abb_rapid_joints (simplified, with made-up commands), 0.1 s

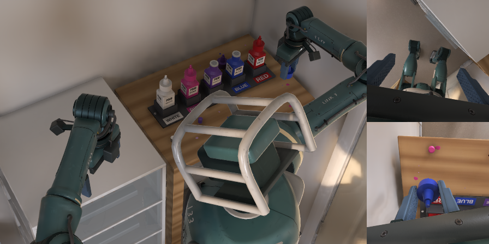R joints 57 136 -71 102 -69 81 -15, 119 -631 92, -1 -1 -100, 28 96 -2, 35. L joints 137 24 -97 98 -46 97 -106, 348 58 274, 0 0 -100, 0 -100 0, 110. Torso joints 266. Base. Camera -120 653 1336, 27 -59 -77, -89 -45 3
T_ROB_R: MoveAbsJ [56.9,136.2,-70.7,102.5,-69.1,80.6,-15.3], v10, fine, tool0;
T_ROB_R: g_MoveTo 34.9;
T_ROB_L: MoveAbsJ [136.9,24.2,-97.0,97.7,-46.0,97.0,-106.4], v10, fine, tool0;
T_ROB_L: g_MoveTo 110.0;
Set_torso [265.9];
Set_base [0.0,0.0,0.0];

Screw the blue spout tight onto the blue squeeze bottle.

T_ROB_R: MoveAbsJ [56.4,132.9,-60.2,98.7,-68.1,90.6,-37.2], v500, fine, tool0;
T_ROB_R: g_MoveTo 24.8;
T_ROB_L: MoveAbsJ [137.0,24.2,-96.9,97.7,-46.0,97.1,-106.4], v10, fine, tool0;
